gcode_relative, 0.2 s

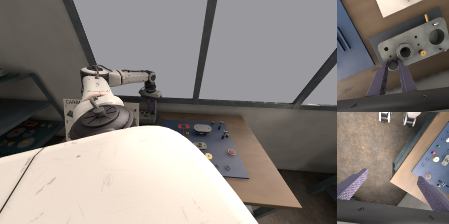R 441 5 423, 0 0 -100, 0 100 0, 128. L 216 725 85, 0 0 -100, -77 64 0, 26. Base. Head 70 38. Camera 100 81 584, 27 74 -61, 94 -34 0

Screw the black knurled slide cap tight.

T2 G91 G1 X0.0 Y0.0 Z0.0 A0.0 B0.0 C0.0 S0.0
